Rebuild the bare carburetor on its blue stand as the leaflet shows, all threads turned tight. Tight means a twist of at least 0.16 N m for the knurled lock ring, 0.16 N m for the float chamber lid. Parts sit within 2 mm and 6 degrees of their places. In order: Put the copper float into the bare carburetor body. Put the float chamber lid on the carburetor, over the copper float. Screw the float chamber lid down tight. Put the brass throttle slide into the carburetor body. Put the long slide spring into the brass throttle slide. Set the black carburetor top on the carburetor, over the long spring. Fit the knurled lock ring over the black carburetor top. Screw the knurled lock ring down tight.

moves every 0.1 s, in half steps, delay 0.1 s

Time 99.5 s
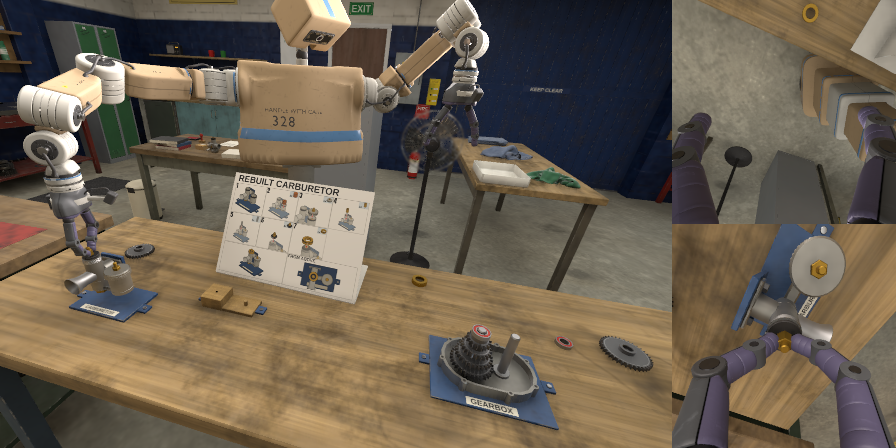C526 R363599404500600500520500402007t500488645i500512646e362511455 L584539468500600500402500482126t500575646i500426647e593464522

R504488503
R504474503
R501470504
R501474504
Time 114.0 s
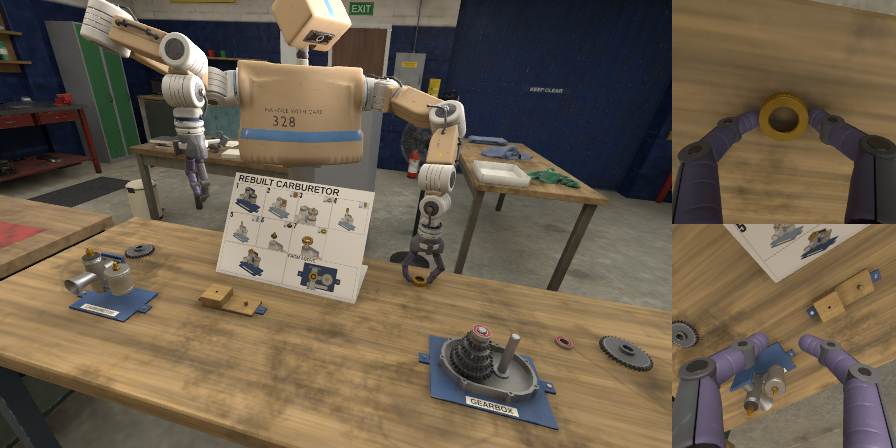C526 R421571433500600499569500428026t500478646i500521647e374485455 L571633435500600500600500493040t500528646i500471647e582527476

R528462551502464500500 L500478502500494500500t500486496i500522493
R520470538502476500500 L500458502500486500500t500483495i500524492
R513482522 L502438502500464498500t500482495i500525492
R505492509500496498500 L500424502500442500500
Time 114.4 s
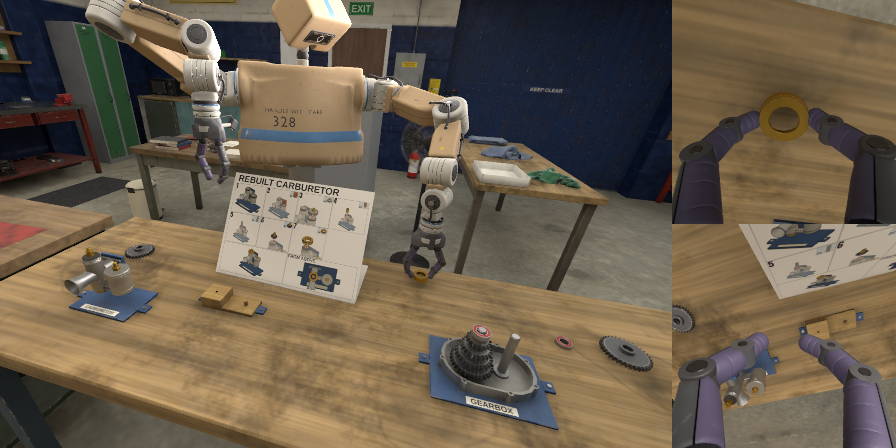C526 R427564443499600499584500447026t500478646i500521647e377477458 L571628435500600500600500501037t500527646i500473646e584525477

L500412502500422500500
L499408504502410500500e513458510
L497404504502402500500e507454505
L498406502502402500500e500442502
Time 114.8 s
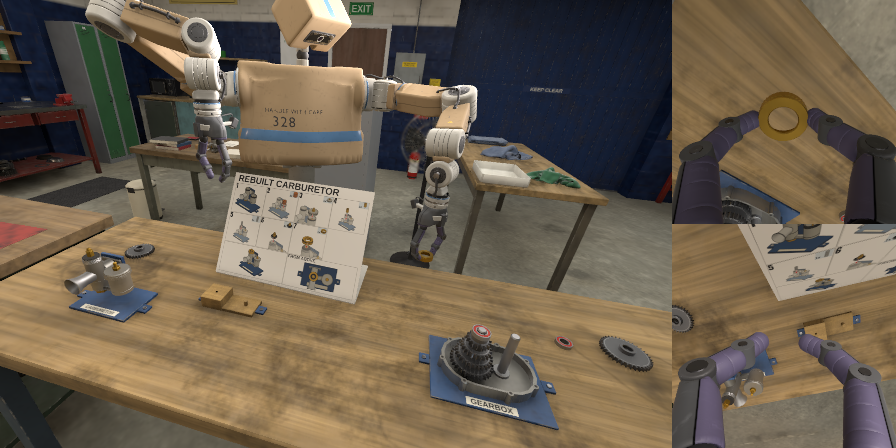C526 R427564443500600500585500447026t500478646i500521647e377477458 L571609435500600500582500557037t500527646i500473646e589516480

L500412502500412500500e497440504
L500418502500424500500e495440505
L499436504502444500500e489450502
L499448504502460500500e488460500
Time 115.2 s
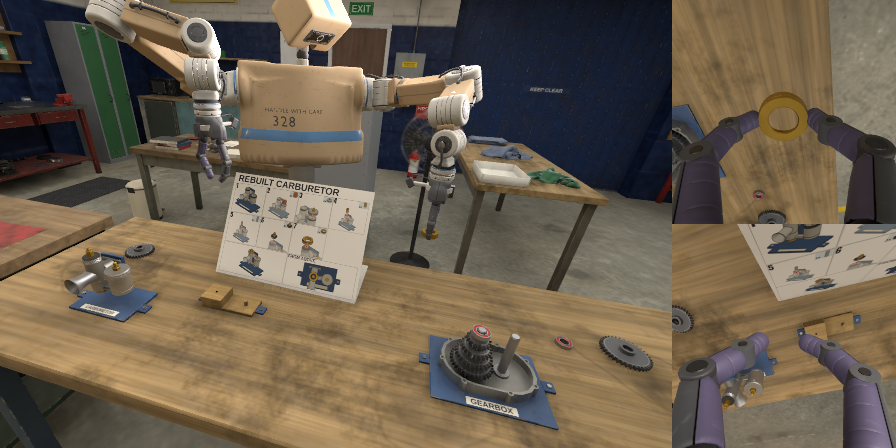C526 R427564443500600500585500447026t500478646i500521647e377477458 L571592435500600500534500594037t500527646i500473646e590504482

L499470504500478500500e492480499
L498490502500494500500e492492497
Le493500495
L500498502
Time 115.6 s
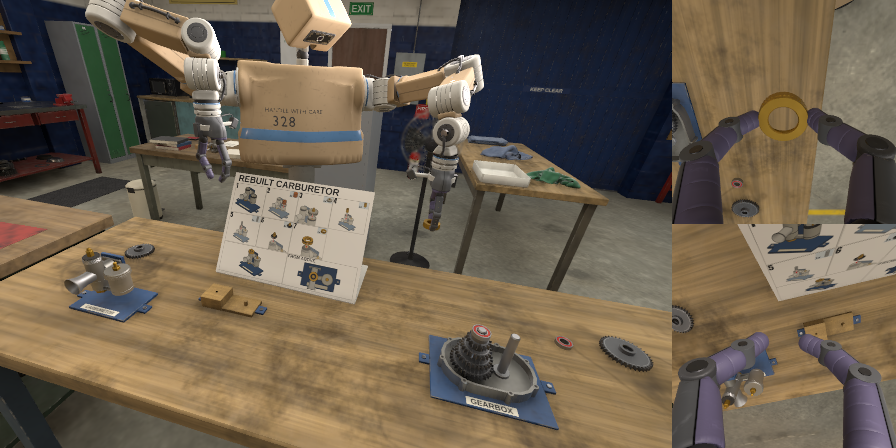C526 R427564443500600500585500447026t500478646i500521647e377477458 L571587435500600500521500598037t500527646i500473646e589498483

B500500499
B499498493
B498494482
R495498503 B497489469
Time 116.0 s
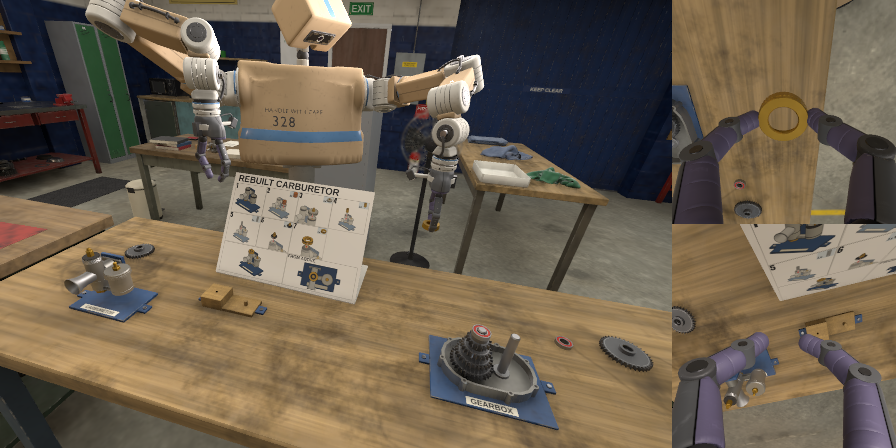C526 R425564444500600500584500446026t500478646i500521647e376477459 L569587434500600500523500597037t500527646i500473646e588498482

R493498503500500500500 B496486457
B495482446
B494480439
B493477431
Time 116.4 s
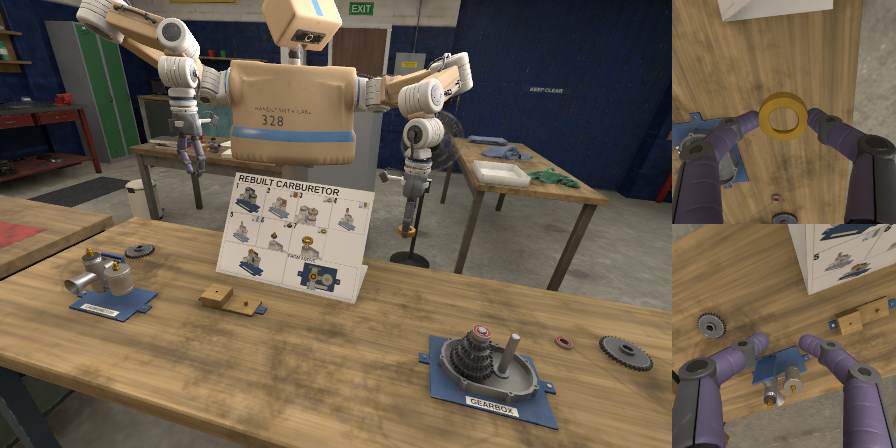C526 R407564452500600500576500435026t500478646i500521647e362477473 L548587423500600500536500593037t500527646i500473646e575498469

R499498504 B493476425
B493476425
B492475422
B492476426
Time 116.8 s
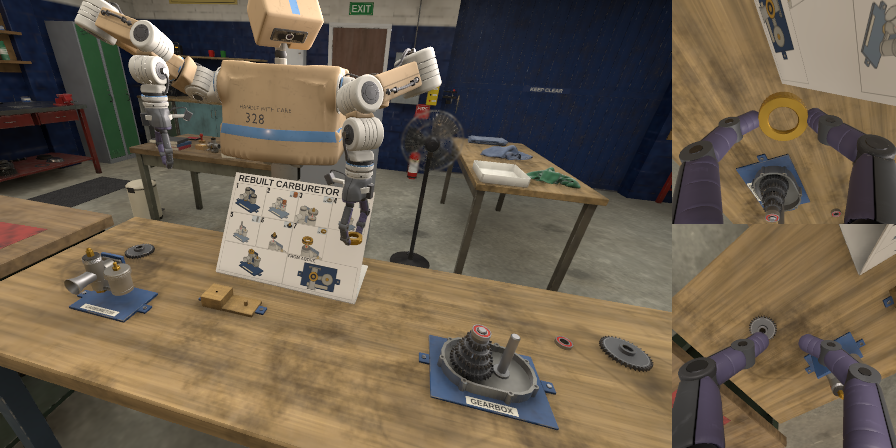C526 R380564471500600500560500420026t500478646i500521647e342477499 L511587411500600500556499583037t500527646i500473646e549498450

B493477431
B494480438
B495483448
B496486458
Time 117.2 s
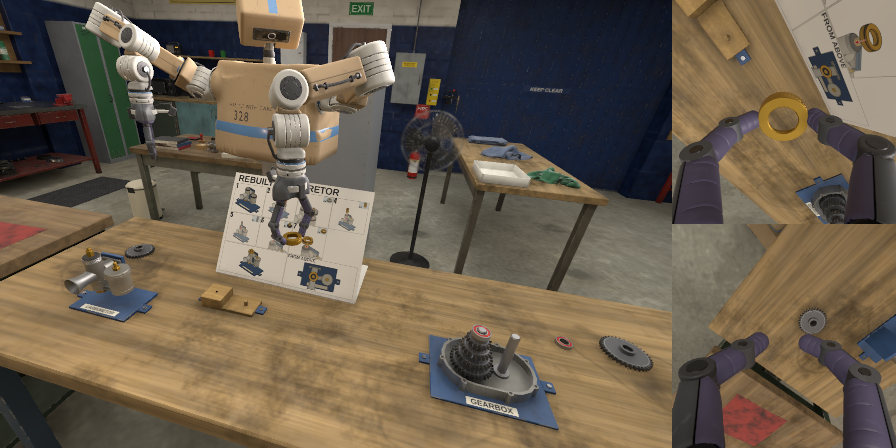C526 R360564493500600500542500409026t500478646i500521647e328477529 L477587407501600500571499570037t500527646i500473646e521498438

B497490471
B498494483
B500497492
B502497490
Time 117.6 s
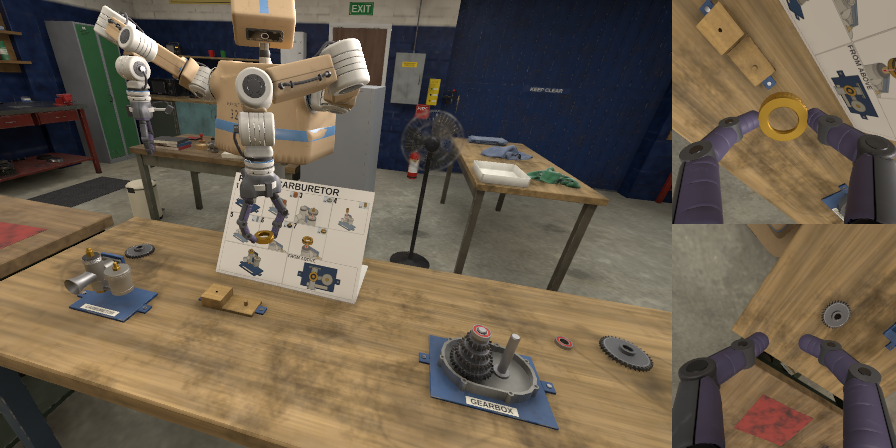C526 R354564502500600500535500406026t500478646i500521647e324477544 L464587408501600500576499565037t500527646i500473646e507498435

B503493478
B505489464
B506485452
B507482444
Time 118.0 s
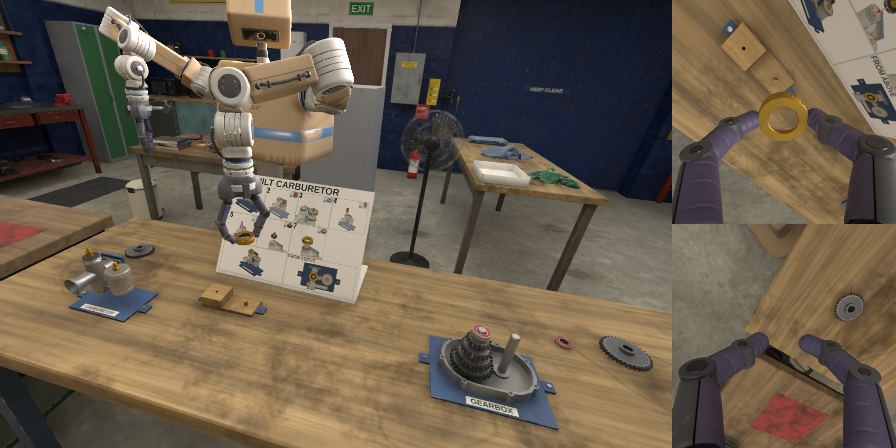C526 R348564509499600500528500404026t500478646i500521647e321477552 L449587407500600500581500558037t500527646i500473646e497498431

B508479436
B509476428
B509475425
B509475423
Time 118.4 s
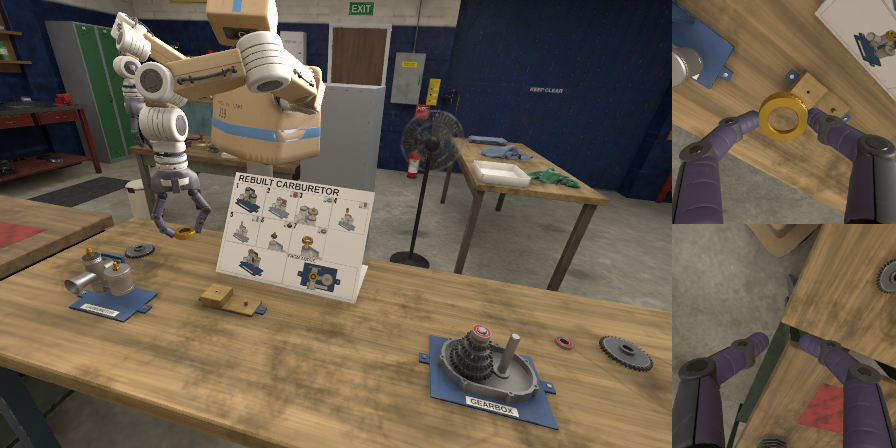C526 R333564531500600500508500400026t500478646i500521647e316477576 L413587410500600500591500541037t500527646i500473646e466498425

B509476424
B508477430
B508478434
B507482444
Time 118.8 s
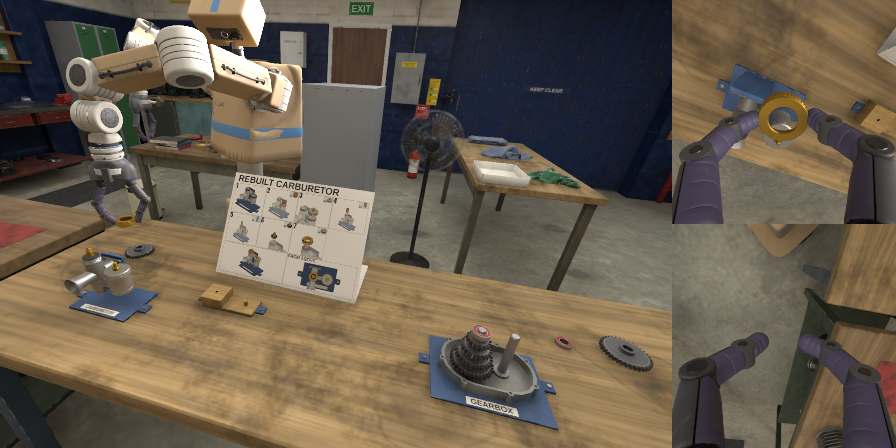C526 R322564558500600500486500401026t500478646i500521647e316477606 L373587423501600500598499520037t500527646i500473646e428498425

B506485451
B505488464
B503492477
B501497490
